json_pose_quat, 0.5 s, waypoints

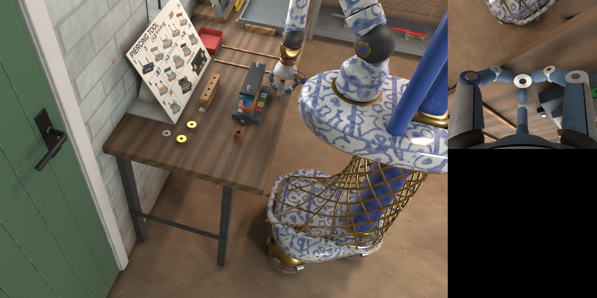R 305 -148 759, 1 0 -100, 86 51 1, 33, tips 0 -24 132, 21 12 132, -22 12 132. Base. Camera 231 1048 1745, 15 -64 -75, -96 -29 5
{"arm": {"position": [0.305, -0.148, 0.759], "rotation": [0.005, 0.497, 0.868, 0.004], "gripper": 0.033, "thumb": [0.000, -0.024, 0.132], "index": [0.021, 0.012, 0.132], "middle": [-0.022, 0.012, 0.132]}, "base": [0.000, 0.000, 0.000]}

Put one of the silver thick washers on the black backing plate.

{"arm": {"position": [0.305, -0.148, 0.758], "gripper": 0.021, "thumb": [0.000, -0.022, 0.133], "index": [0.017, 0.009, 0.132], "middle": [-0.014, 0.008, 0.132]}}
